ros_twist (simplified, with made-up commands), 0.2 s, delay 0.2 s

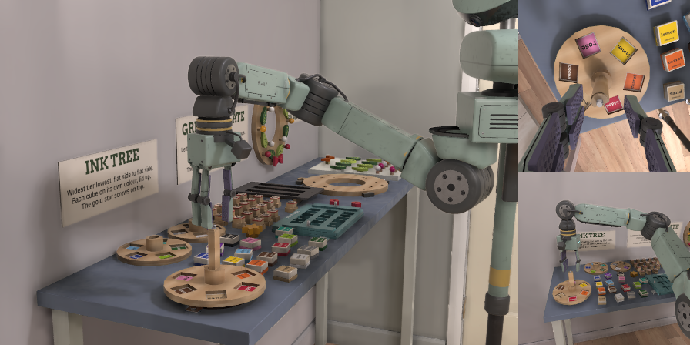R 684 212 151, 1 1 -100, -61 -79 -1, 46. Camera 445 1316 450, 14 -97 -19, -99 -14 0

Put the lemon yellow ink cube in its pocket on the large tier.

twist: {linear: {x: -0.010, y: -0.216, z: -0.066}, angular: {x: 0.00, y: 0.02, z: 0.43}}
gripper: {position: 0.046}
